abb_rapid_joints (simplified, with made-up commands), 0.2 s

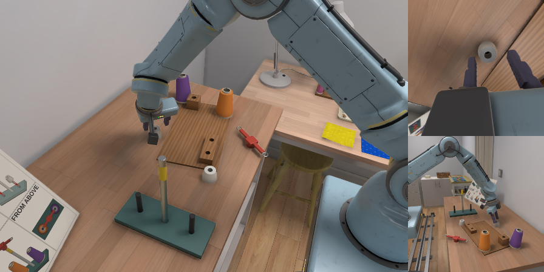R joints 8 51 7 93 -50 29 64, 669 -79 50, 26 -22 -94, -64 -77 0, 50. Torso joints 512. Camera 279 464 587, 28 -70 -65, -91 -41 6
MoveAbsJ [8.3,51.2,6.9,93.2,-49.7,29.1,64.3], v10, fine, tool0;
g_MoveTo 50.5;
Set_torso [511.8];

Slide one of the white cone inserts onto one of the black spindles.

MoveAbsJ [7.5,52.9,5.5,93.2,-50.0,26.9,66.3], v100, fine, tool0;
